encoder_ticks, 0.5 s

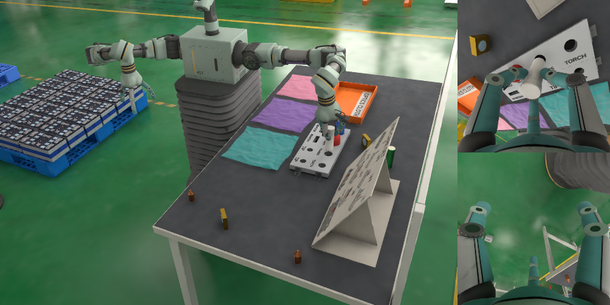R joints 98 44 -75 119 -124 133 119, 407 -196 165, 0 0 -100, 0 100 0, 142, tips 0 -82 147, 71 41 147, -71 41 147. L joints -7 96 13 86 -139 133 -54, 316 644 124, -15 10 -98, 99 -2 -16, 24, tips 0 20 146, 17 -10 146, -18 -10 146. Torso joints 252. Base. Camera 1607 954 990, -70 -41 -58, -45 89 -9
3159,2551,1199,3403,640,3561,3398,142,0,-82,147,71,41,147,-71,41,147,1970,3146,2200,3027,463,3564,1428,24,0,20,146,17,-10,146,-18,-10,146,252,0,0,2048

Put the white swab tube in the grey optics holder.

3159,2551,1199,3403,640,3561,3397,142,0,-82,147,71,41,147,-71,41,147,1961,3127,2199,3038,464,3544,1456,10,0,10,141,4,-3,139,-5,-3,139,252,0,0,2048
